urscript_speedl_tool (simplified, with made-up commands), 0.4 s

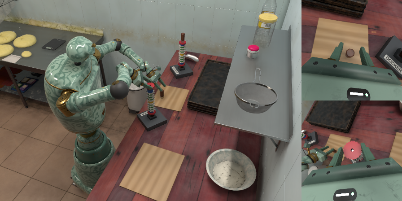R -48 991 1280, 72 68 14, 13 7 -99, 54. L 39 1209 1519, 62 71 -33, -47 0 -89, 51. Base. Camera 2120, -3 66 75, 100 4 0

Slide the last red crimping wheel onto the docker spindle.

right: speedl(in_tool([-0.019, 0.007, 0.014, 0.00, 0.00, 0.00]), a=5)
right: rq_move(136)
left: speedl(in_tool([0.000, 0.000, 0.000, 0.00, 0.00, 0.00]), a=5)
left: rq_move(137)
set_base([0.000, 0.000, 0.000])
